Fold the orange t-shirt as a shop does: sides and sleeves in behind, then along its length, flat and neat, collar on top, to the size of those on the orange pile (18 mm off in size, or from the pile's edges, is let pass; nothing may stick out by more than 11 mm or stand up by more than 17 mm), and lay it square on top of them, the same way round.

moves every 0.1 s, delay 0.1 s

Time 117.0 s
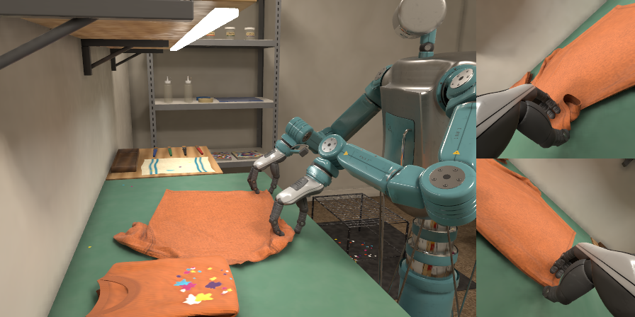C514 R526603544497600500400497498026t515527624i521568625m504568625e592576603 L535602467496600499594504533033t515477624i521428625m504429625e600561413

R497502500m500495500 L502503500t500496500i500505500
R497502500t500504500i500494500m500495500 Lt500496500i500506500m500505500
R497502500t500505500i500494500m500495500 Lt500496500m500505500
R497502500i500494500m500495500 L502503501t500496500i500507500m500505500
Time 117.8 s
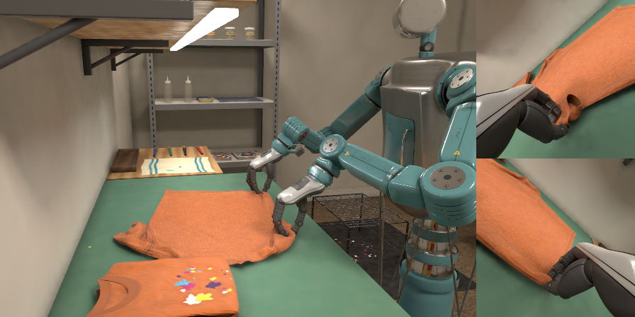C514 R523602544497600500400497498005t515536624i521555626m504557625e591575602 L536602467495600499594505533018t516468624i521431626m504439625e600561413

R499502500t500504500m500495500e498498502 L502502501t499496500i500501500m500506500
Rt500505500i500494499m500495500 Lt500496500m500506500
Ri500494498m500495500 L502503501t500496500m500506500
Rt500503499m500494500 Lt500496500i500501500m500506499
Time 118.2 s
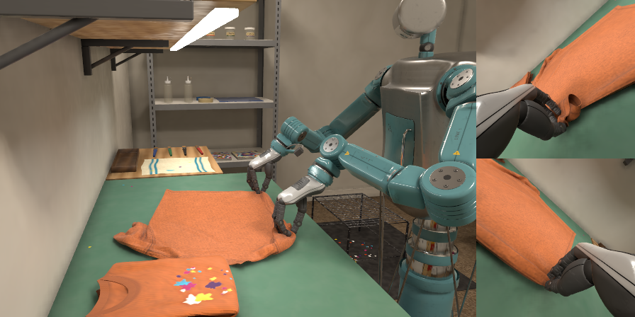C514 R523602544497600500400497498000t515537625i521552626m504552626e590574603 L536602467495600499594505533011t515463624i521431626m504445626e600561413

Rt500510497i499494498m500497499 Lt500496500m500507499
Rt502522492i498487495m501494496 Lt500495500m501507499
Rt503533486i497480491m501491494 Lt500495500
Rt504535484i497478490m501490494 Lt500493500m501502499
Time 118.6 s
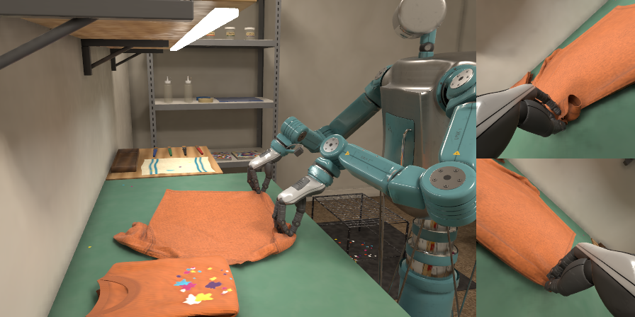C514 R523602544497600500400497498000t515537626i521550626m504551626e590574603 L536602467495600499594505533006t515461625i521431626m504449627e600561413

Lt500493499
Rt504536483 Li500501500m500503499
Rm500489494 Lt500485495i500510498m500509497
Lt502476489i500518495m501512494
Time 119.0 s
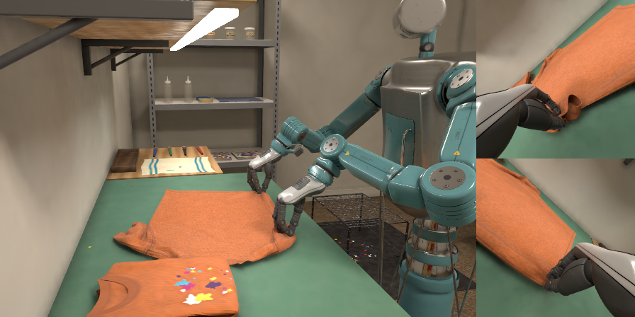C514 R523602544498600500400498498000t516537626i522550626m505551626e590574603 L536602467495600499594505533000t516456625i521431626m504449627e600561413

Lt503470485i499522493m501514493
Rt503535484 L501502500
Rt503535484i497478489m502495497 Lt502475487m500508495
hold
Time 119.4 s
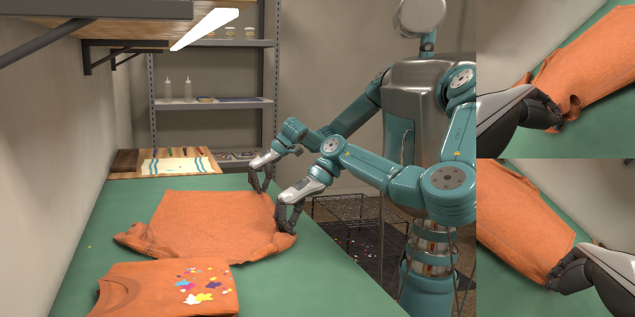C514 R523603544498600500400498498000t516538625i522550626m503545623e590574603 L536602467495600499594505533000t516449623i520436625m505456624e600561413

hold
hold
Ri497477489m500494497 Lm500502499
hold
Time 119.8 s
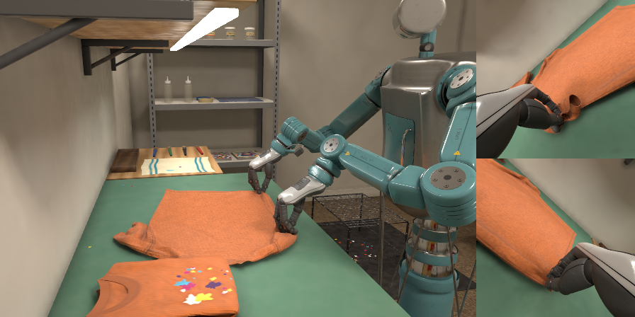C514 R523603544498600500400498498000t516538625i521551626m505546623e590574603 L536602467495600499594505533000t516449623i520435625m505461621e601561413

Lm500502499
R499500500 L501500500
R499499500t503535484 L501498500500501500500
R499497500 L501496500499502500500
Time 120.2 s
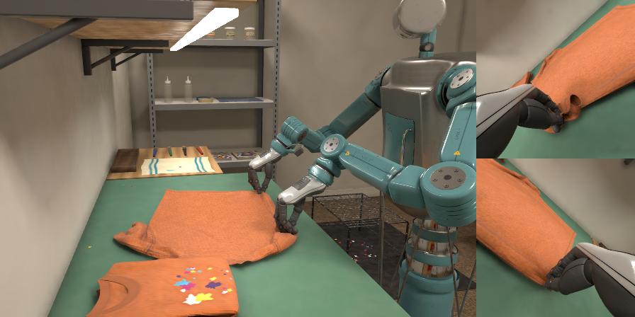C514 R523602544498600500400498498000t516538625i522550626m504545623e590574603 L537602467496600499594505533000t516449623i520435625m505461621e601561413

R500495500500500501500 L502493499
R500494500 L502492499500502500500
R499495500500500501500 L503492498500503501500
R499496500 L504491498500505501500
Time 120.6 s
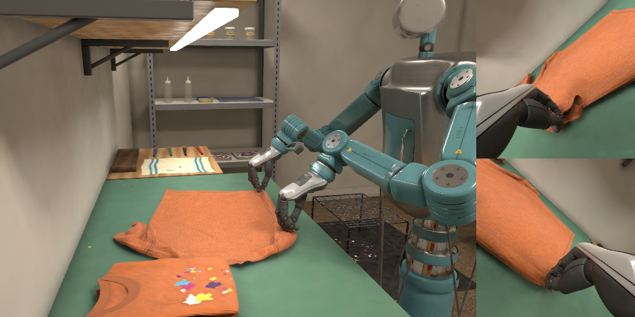C514 R523600544497600500400497498000t516539625i522551626m504545623e590574603 L537599467495600498595505530000t516449623i520435625m505461621e601560412

R499496499500500501500 L505491498500506501500
R499496499 L506491496500507501500e506487488
R500497500 L507492495500508501500
R500498500500500501500 L507492495500507501500
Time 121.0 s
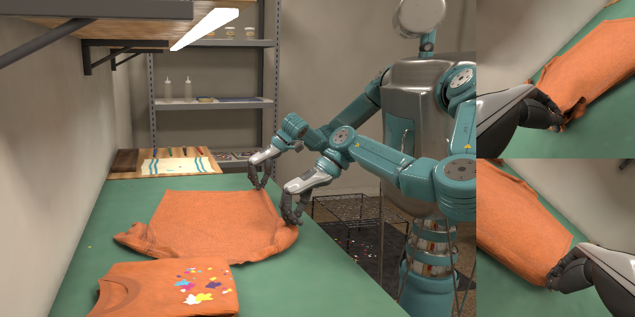C514 R522599544496600500400496498000t516539625i522551626m504545623e589573602 L540595465493600499598507521000t516449623i520435625m505461621e603556408

R499499500 L507493495500506501500
R499499500 L507494495500505501500
L506495496500504501500
hold
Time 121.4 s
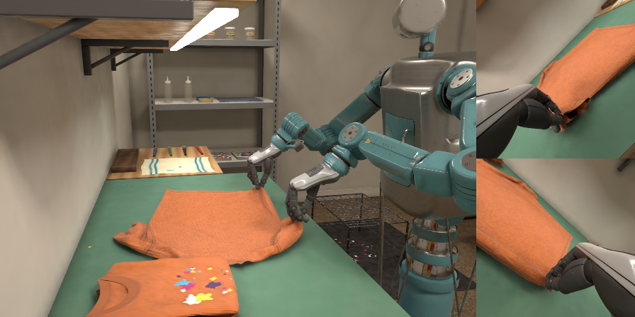C514 R522598544495600500400495498000t516539625i522551626m504545623e589573603 L543593463491600499599509512000t516449623i520435625m505461621e607551403

hold
hold
R500500500 L500498500500501500500
R500499500 L500495500
L500493500500502500500
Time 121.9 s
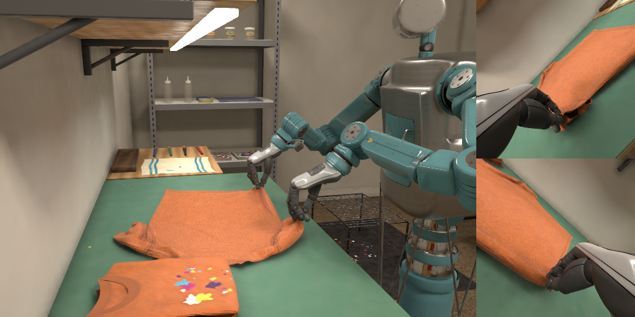C514 R522598544495600500400495498000t516539625i522551626m504545623e589573602 L543592463491600499599509511000t516449623i520435625m505461621e608550402

R499499500500500501500 L500492499
L499492499500502500500
R500499500 L499491499500502500500
R500499501 L499490499500503500500
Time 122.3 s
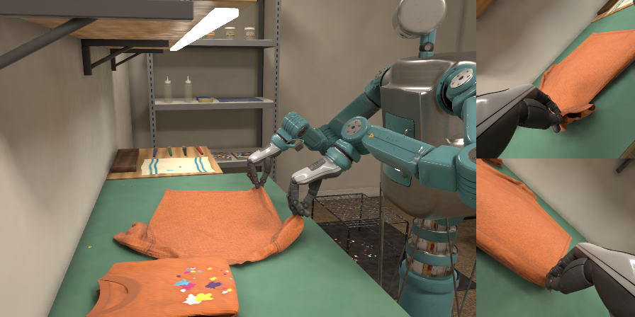C514 R522598544494600500400494498000t516539625i522551626m504545623e589573603 L543589463491600500599509508000t516449623i520435625m505461621e608548401

R499499501 L499490499500503501500
R499499501 L498490499500503501500
R499498500 L498490499500503500500
R499498500500500501500 L498490498500503500500
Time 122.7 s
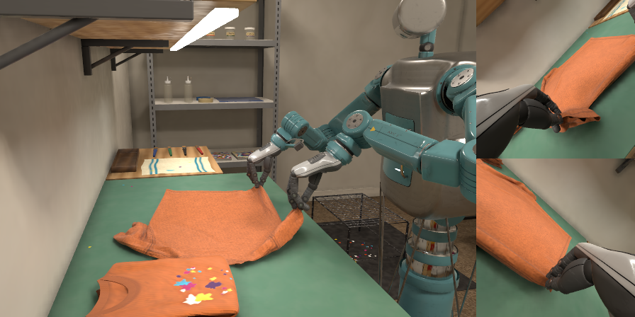C514 R522597544494600500400494498000t516539625i522551626m504545623e589573603 L542584463490600500599510504000t516449623i520435625m505461621e608546400

R498499501 L497490498500503500500
R498499501 L496489498500502501500
R498498501500500501500 L496489498500502501500
R498498500 L494490498500501501500
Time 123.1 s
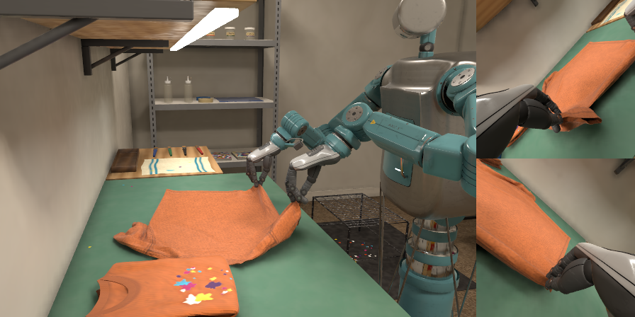C514 R521596545493600500400493498000t516539625i522551626m504545623e588573603 L541580462490599500599510500000t516449623i520435625m505461621e608544399

R498498501499500502500 L490489498
R497498501 L485489499500500502500
R496498501500501502500 L482489500
R495498500 L480489500500500502500
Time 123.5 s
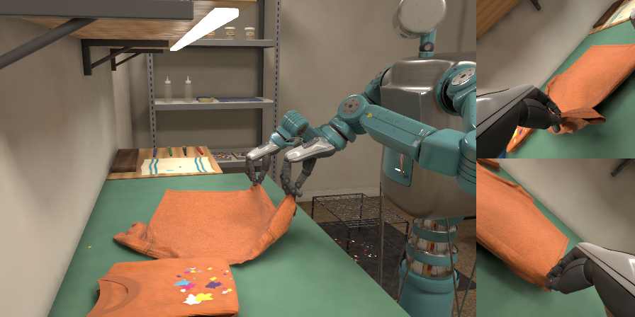C514 R520596545491600499400491498000t515539625i522551626m504545623e589573603 L537575461488599500599512499000t516449623i520435625m505461621e606543399

R495498500500501502500 L478489500500500502500
R495498500 L476490500500500502500
R495499501500500502500 L476492500500500502500
R495499500500500502500 L477494500500500502500
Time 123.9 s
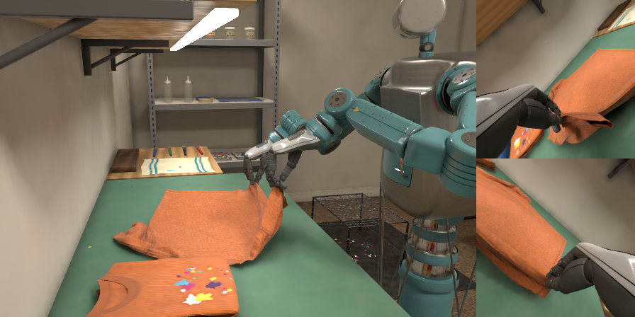C514 R518595545489599500401489499000t515539625i522551626m504545623e588572603 L527571461485599501599515499000t516449623i520435625m505461621e601543403

R496499500 L478495500500500502500e488499507
R496499500500501502500 L479498500499500502500e489499507
R495500501 L481500500500499502500
R496500500500500502500 L482502500500498501500
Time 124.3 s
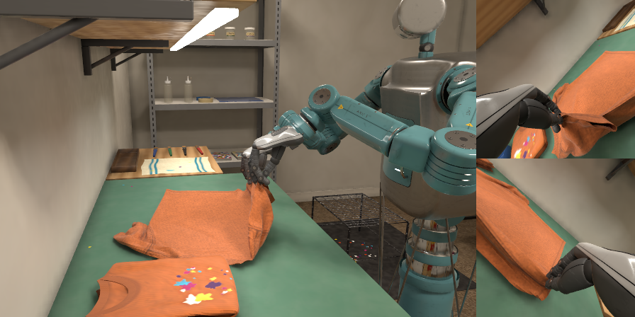C514 R516594545486599500401486499000t515539625i522551626m504545623e588572602 L517569461483599500599517499000t516449623i520435625m505461621e595543406

R496500500500500502500 L483502500500498501500
R496501500 L483504500
R496501500500501502500 L484505500500499502500
R496500500 L485506500500498502500
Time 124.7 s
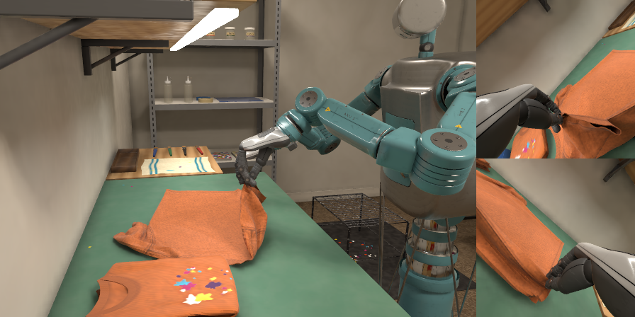C514 R514595545484599500401484500000t515539625i522551626m504545623e587572602 L510570461482598500598518501000t516449623i520435625m505461621e592545410

R497500500 L486506500
R497500500500500502500 L486506500500499501500
R497501500 L487507500500498501500
R497501500 L489507500
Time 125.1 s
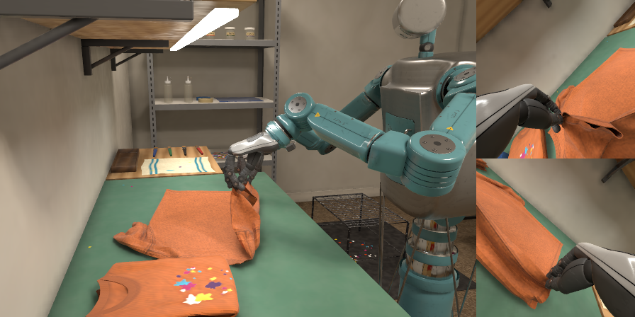C514 R512594545481598500402481501000t515539625i522551626m504545623e587572602 L503572461480598499598520503000t516449623i520435625m505461621e589546413

R497501500500501501500 L490507500
R497501500 L490507500500499501500
R498501500500500501500 L492506501
L496503500
